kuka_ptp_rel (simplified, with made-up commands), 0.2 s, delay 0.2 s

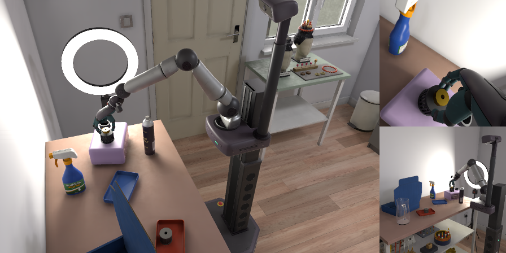R joints 8 39 -15 82 31 27 -32, 664 -163 1174, -3 0 -100, 99 -15 -3, 49, tips 15 15 124, 23 79 125, 6 79 126, -10 40 66, -21 39 59. Torso joints 873. Base. Camera 736 1144 2120, -30 -75 -59, -93 36 2

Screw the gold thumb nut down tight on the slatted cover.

PTP_REL {A1 4.11, A2 6.57, A3 5.74, A4 -10.90, A5 -3.64, A6 15.79, A7 -15.05}
GRIP(48.7)
